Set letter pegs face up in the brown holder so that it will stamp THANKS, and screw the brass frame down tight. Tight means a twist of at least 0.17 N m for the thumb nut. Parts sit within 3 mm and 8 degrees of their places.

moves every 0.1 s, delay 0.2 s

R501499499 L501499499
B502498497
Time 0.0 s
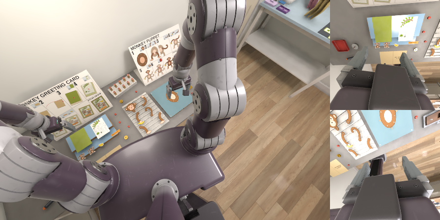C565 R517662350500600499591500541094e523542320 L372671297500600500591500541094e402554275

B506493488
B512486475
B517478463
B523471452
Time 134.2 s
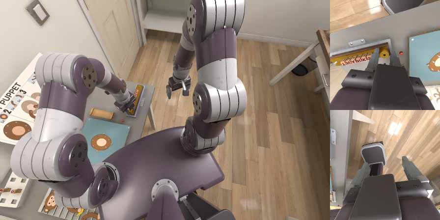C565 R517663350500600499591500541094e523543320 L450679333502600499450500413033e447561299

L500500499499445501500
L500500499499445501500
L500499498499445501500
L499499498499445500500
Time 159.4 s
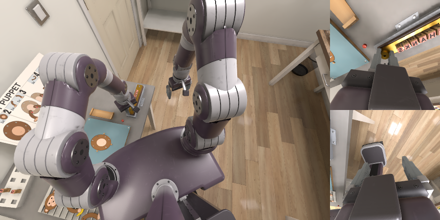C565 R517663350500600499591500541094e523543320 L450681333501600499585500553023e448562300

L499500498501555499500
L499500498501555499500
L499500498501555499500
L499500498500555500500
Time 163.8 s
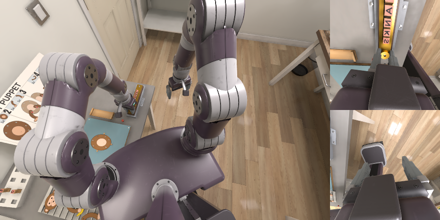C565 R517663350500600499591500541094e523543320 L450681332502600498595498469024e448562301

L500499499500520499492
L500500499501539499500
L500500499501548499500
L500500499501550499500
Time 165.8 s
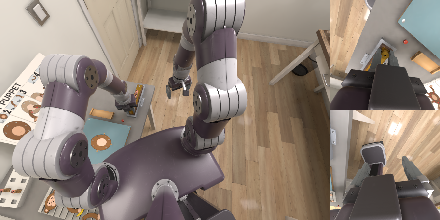C565 R517663350500600499591500541094e523543320 L450682333501600499402501478023e448562300

L500499498499453500500
L500499499499453501500
L500499500500453501500
L500499500500453501500
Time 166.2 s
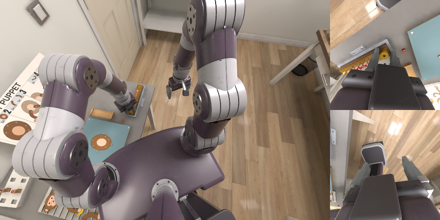C565 R517663350500600499591500541094e523543320 L450682332502600499428500431033e448562300

L500499499499453501500
L500499499499454501500
L500499499500454500500
L499499499500453500500
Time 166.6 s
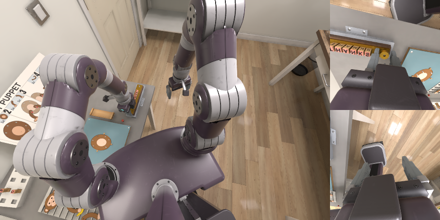C565 R517663350500600499591500541094e523543320 L450682332501600499490499401033e448562300

L499499499499453501500
L500499499499457501500
L500500499500473501500
L500500499500490500500
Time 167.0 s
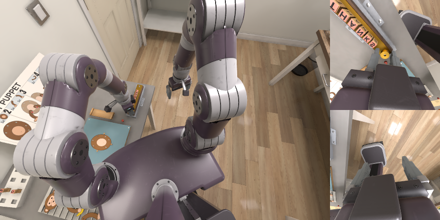C565 R517663350500600499591500541094e523543320 L450681333501600499555498417033e448562300

hold
L500499499500500500492
hold
L500499499500501500492
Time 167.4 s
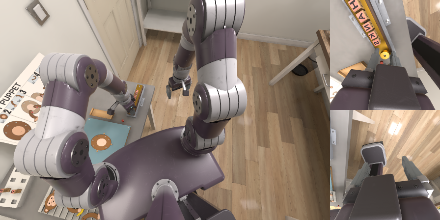C565 R517663350500600499591500541094e523543320 L450682333501600499568498427029e448562301

hold
L500499499500503500500
L500499499501519499500
L500499499501537499492
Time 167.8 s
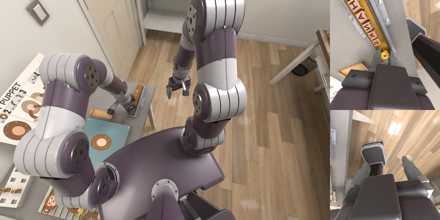C565 R517663350500600499591500541094e523543320 L450682333501600499568498427024e448562301

L499499499501546499500
L500499499501547499500
L500499498501547499500
L500499499500488500500
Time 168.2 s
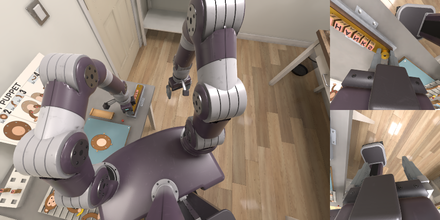C565 R517663350500600499591500541094e523543320 L450682333501600499521499402024e448562300

hold
hold
hold
hold
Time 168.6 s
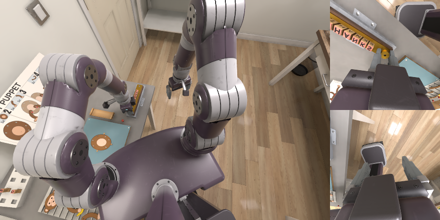C565 R517663350500600499591500541094e523543320 L450682333502600499522499403024e448562300

L499499499500512500500
L499499499500522500500
L500499498500517500500
hold
hold
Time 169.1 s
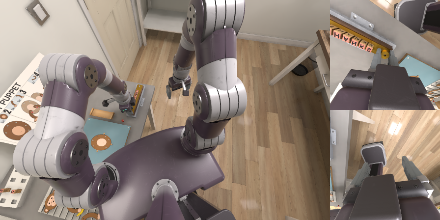C565 R517663350500600499591500541094e523543320 L450682333501600499508499400024e448562300

L500499498500501500512
hold
hold
hold
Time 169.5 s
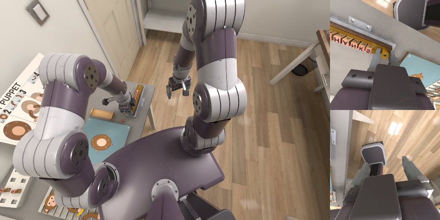C565 R517663350500600499591500541094e523542320 L450682332501600499502499400036e448562300

L500498500
L499487499
L497476497500499500503
L490479493500493500500
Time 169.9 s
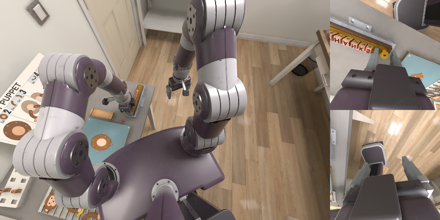C565 R517663350500600499591500541094e523543320 L450681332501600499502499400036e448562300

L481488490500485500500
L469495485500475500500
L459499480500468500500
L454500477499465500500
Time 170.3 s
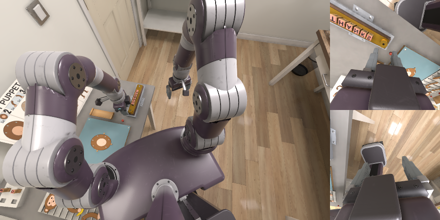C565 R516663350500600499591500541094e523543320 L444673330501600500517500401039e445556295

L453500476499464501500
L452500475499463502500
L452501475500463502500
L452501476500463501500
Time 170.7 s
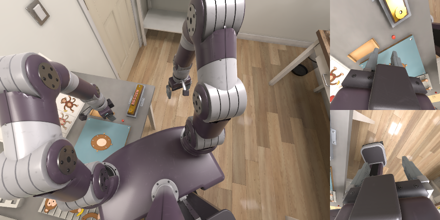C565 R517663350500600499591500541094e523543320 L425673320502600500564499423039e434554291

L452500476499463501500
L452500476499463501500
L452500475499463502500
L454500474499463502500
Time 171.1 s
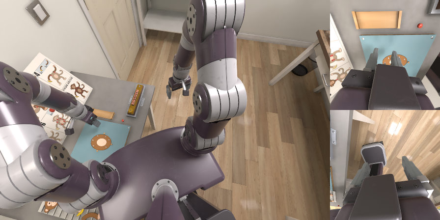C565 R517663350500600499591500541094e523543320 L404674310502600501595499468039e421553285

L458500472499464502500
L468500467499472501500
L480500462499481501500
L494500455499490501500
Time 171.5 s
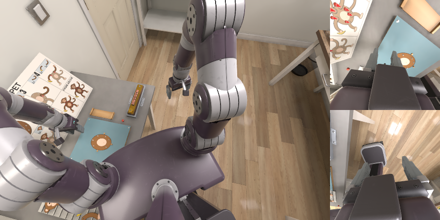C565 R517663350500600499591500541094e523543320 L388674300501600501599499515039e410554278

L504500450
L509500448
L511500447
L511500447
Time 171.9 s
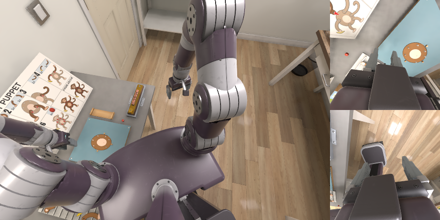C565 R517663350500600499591500541094e523543321 L384674279500600501595500533039e407552268

L511500447
L511500447
L512500447
L512500447
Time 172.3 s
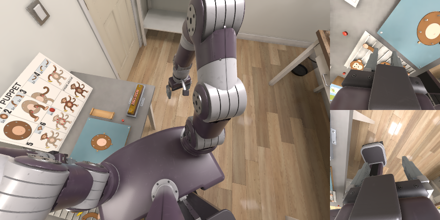C565 R517663350500600499591500541094e523543321 L388674257500600501595500532039e407550255

L511500446e508499464
Re500501498 L511500447e512501464
L511500447e512502464
L511499446e511502466
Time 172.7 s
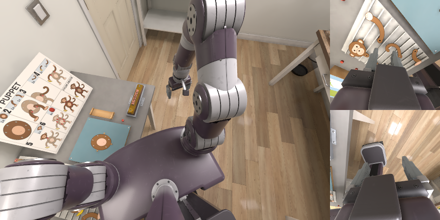C565 R517662350500600499591500541094e523542321 L393674235500600501595500533039e408548240

Re500500501 L511500446e512503467
L511500447499500500500
L511500447
L512500446
